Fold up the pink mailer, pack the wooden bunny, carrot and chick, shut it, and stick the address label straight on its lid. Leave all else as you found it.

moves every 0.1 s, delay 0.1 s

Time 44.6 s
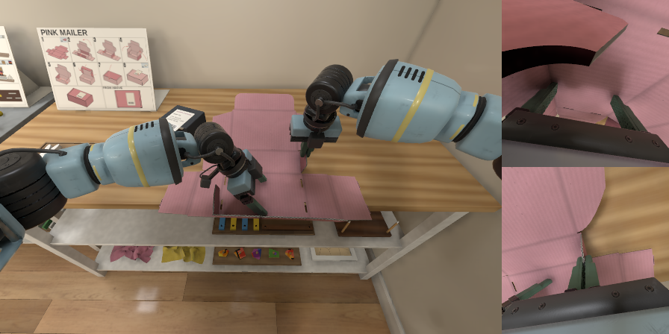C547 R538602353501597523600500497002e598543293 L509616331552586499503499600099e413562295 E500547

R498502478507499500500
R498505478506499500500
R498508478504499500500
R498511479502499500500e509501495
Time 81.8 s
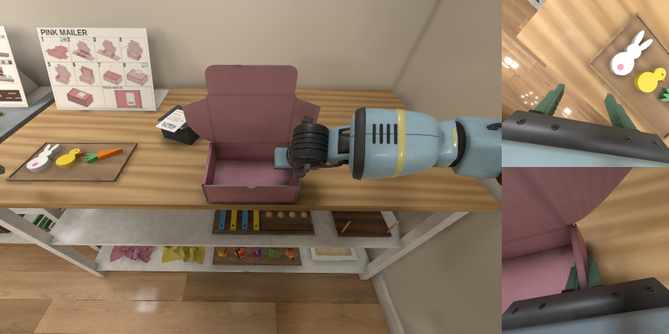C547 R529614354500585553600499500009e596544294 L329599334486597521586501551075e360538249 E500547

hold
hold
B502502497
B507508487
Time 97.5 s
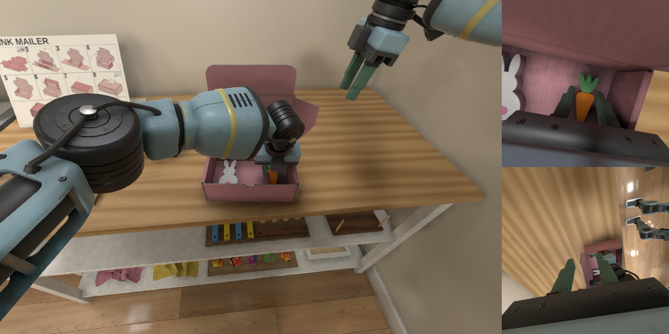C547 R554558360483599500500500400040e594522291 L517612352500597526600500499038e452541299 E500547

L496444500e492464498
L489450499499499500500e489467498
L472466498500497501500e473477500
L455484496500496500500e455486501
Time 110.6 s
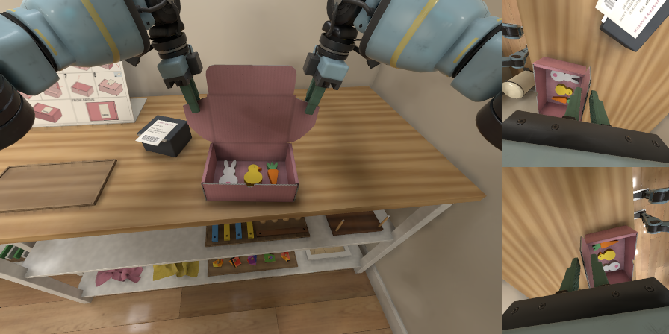C547 R536572365483598500499500400007e580528297 L466571367518598500501500600003e425526297 E500547

hold
hold
R500500500500502500500 L500500500500498500500
R500500498500508500500 L500500498500492500500
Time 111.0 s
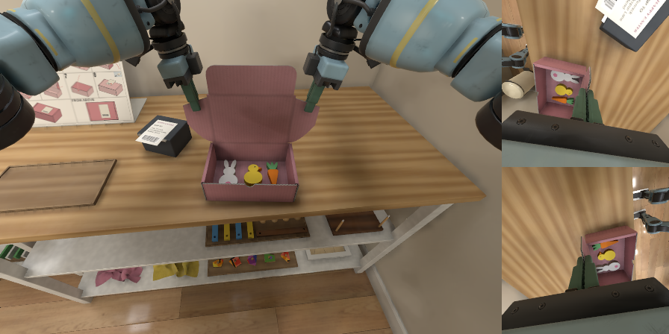C547 R536572365483598500498500400002e580528297 L466571367518598500500500600002e424526297 E500547

R500500496500514500500 L500500496500486500500
R499500496500517500500 L500500495500483500500
R499500496500518500500 L501500495500482500500
R499500496500518500500 L501500496499481500500
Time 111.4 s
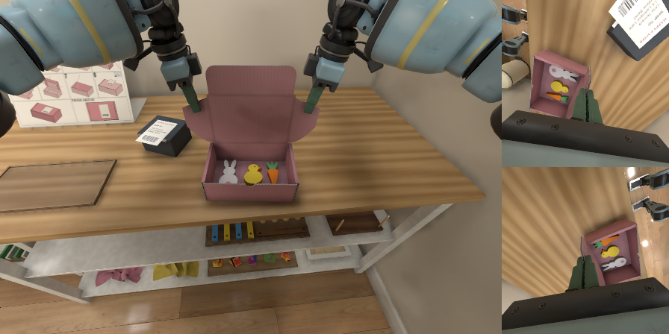C547 R536572363483599504475500403002e585527295 L466571365517598504478500597002e419524296 E500547

R499500496500518500500 L502500496499481500500
R499500496500519500500e507494497 L502500495500482500500
R498500496500519500500e506492496 L502500495500482500500
R498500496500519500500 L502500496500482500500e496492497
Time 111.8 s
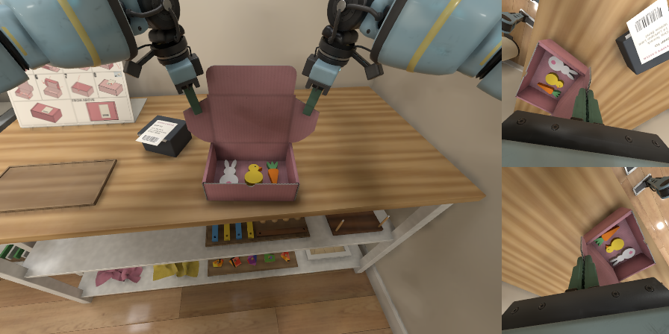C547 R535572361485599509450500413002e588525294 L467571363516598509452500588002e416523295 E500547

R498500496500518500500 L502500497500482501500
R498500497500518500500 L502500497500481501500
R497500497500518500500 L502501496499481500500
R497500497500519500500 L502501496499482500500
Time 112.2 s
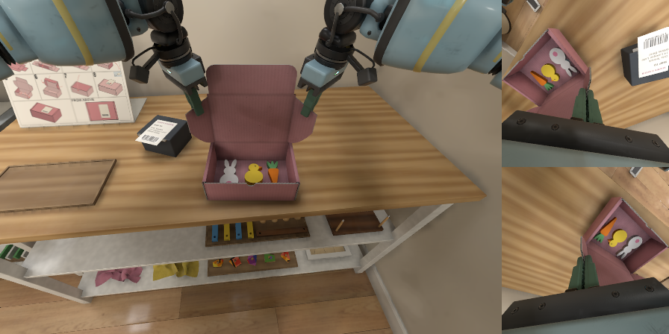C547 R533572359488598512430500429002e589523293 L468570362513598513431500572002e415519294 E500547

R497500498500519500500 L503500497499482501500
R497500498500519500500 L503500497499481501500
R497500498500519500500 L503501497500481501500
R497500498500519500500 L503501498500481501500
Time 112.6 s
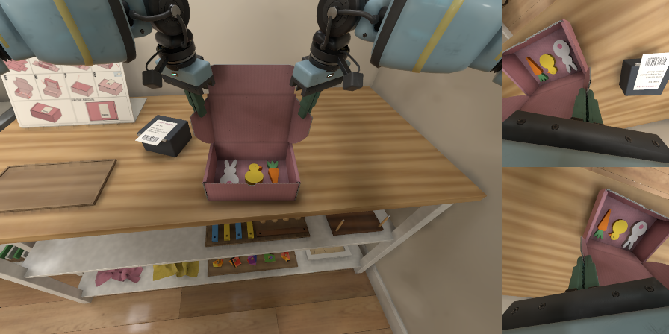C547 R532572358492598515413500451002e588521293 L470570360509598515414500551002e415517293 E500547

R497500498500519500500 L503501498500481500500
R497500497502519500500 L503501497501482500500
R497501496503519501500 L503502495503482500500
R497501495504519501500 L503502494504481500500
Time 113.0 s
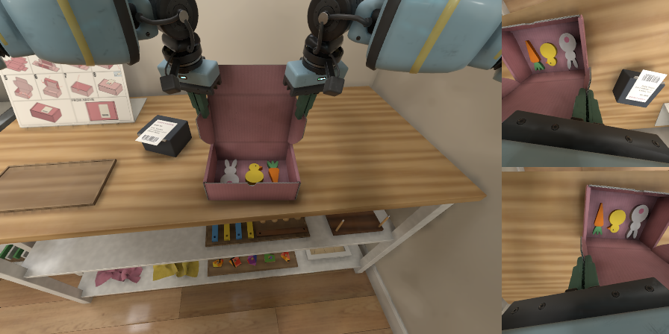C547 R529572357496598519403500475002e588519292 L472571359505598520404500527002e416515292 E500547

R498501496505519501500 L503502495504481500500e501488495
R498501496505519501500 L502502495504481499500
R498501496505519502500 L502502495504481499500
R498501497505519502500 L502503496504481499500
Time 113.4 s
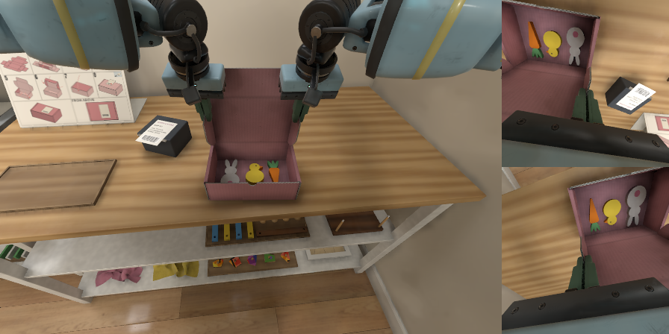C547 R527573354500596527400500501002e588517292 L474571357501596527400501501002e417511291 E500547

R498501497505518502500 L501503496505482499500
R500504493510513501500 L499506492510488499500
R502507487516506500500 L497509487516494500500
R503508484518502500500e518491490 L495511484518497500500e483492490
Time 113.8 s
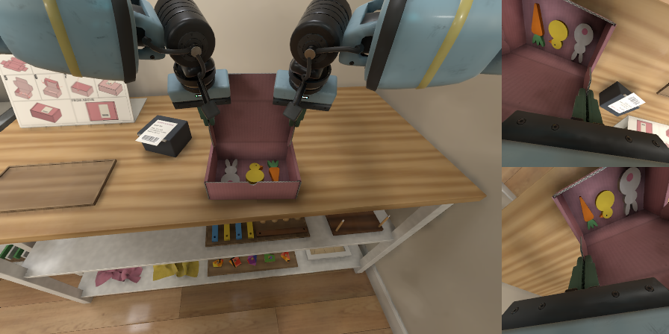C547 R526575351503591541401496517002e591515290 L475573353498591542401504486002e415506288 E500547

R504509485518502500500e513493492 L495512485518498500500e483502495
R504512487518502500500e510497495 L495514486518499500500e484510499
R504513488518502500500 L495515487518499501500e488513502
R504513488518501499500 L495515488518499501500e493514504
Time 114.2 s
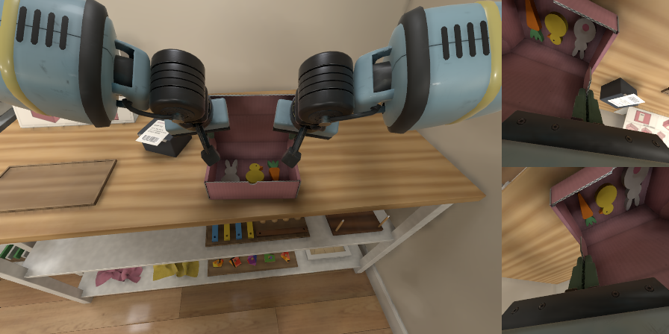C547 R526580345503577564401492514002e595513287 L475578347499576565401508488002e408509287 E500547

R505514489518500499500 L495516489518500501500e498513505
R505516489518498497500 L495518489517501502500e501514507
R506519489517497496500 L494521489516503504500e505517509
R506524490515495494500 L493527489515505507500e507520511
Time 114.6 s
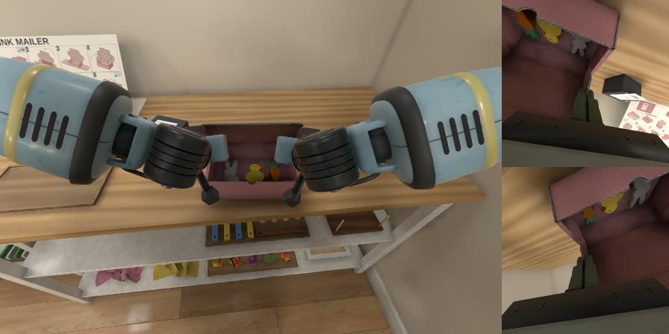C547 R526586340502557582401493507002e593518290 L475584342500556583400508495002e409514290 E500547

R506528490512495492500 L493531490511506508500e509522511
R505521493506497494500 L493525493504503505500
R503509499 L495514497499500502500
R502503501
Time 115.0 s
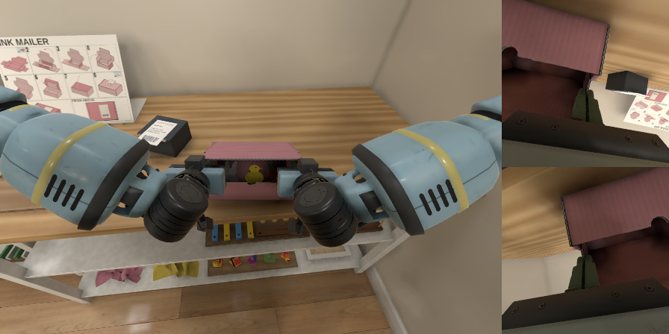C547 R527593337500546589400500500002e590524293 L474591339502544590400500502002e412520293 E500547

hold
R502502501498501500520 L495506499497499500520
hold
hold
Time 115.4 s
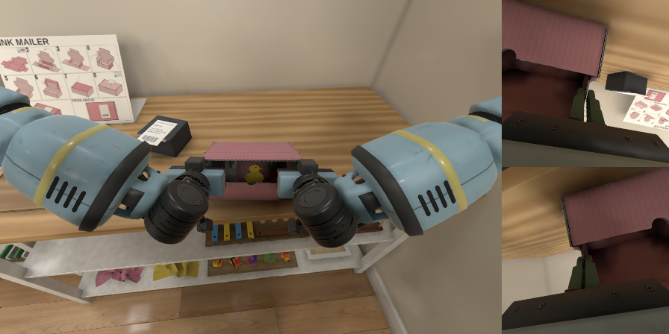C547 R528594337501546589400500501017e591524293 L473593339501546589400500501020e411520293 E500547

hold
R500498497 L501498497
R500490481500499499500 L500490482499500501500
R502482467499499500503e506486495 L496483468499501502500e496484493
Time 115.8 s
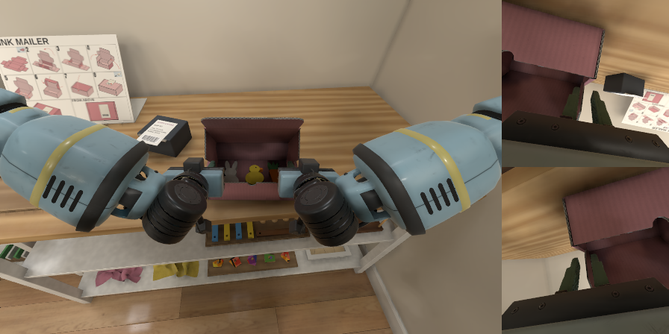C547 R528592334501547588400500501022e591523292 L473591336501547588400500501022e411519292 E500547

R512483474491498509500e534485480 L478486475499501501500e476488486
R522489490483497519506e565490462 L461494495497501499503e447506477
R526492499479496524500e577500450 L462500518489501494500e429518466
R523491501479496524500e570513446 L472498533481503489500e439518465
